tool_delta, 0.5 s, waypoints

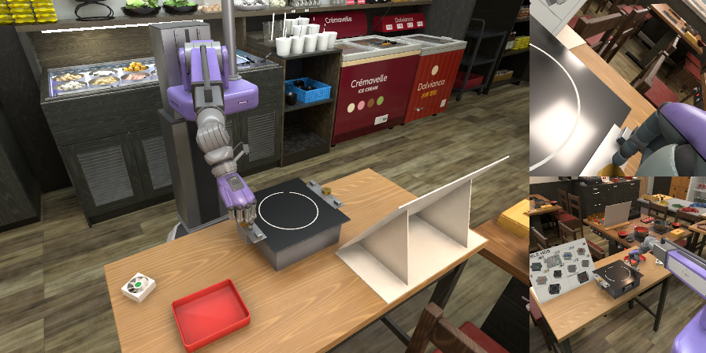R -54 555 650, 0 100 2, 59 2 -81, 18, tips 15 21 122, 15 74 123, 6 35 84, -9 31 75, -18 31 65. Base. Camera 668, 0 54 84, 100 0 0

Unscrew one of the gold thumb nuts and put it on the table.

R501501499499500626501t500499500i500500500m500501502r500500503l500501505
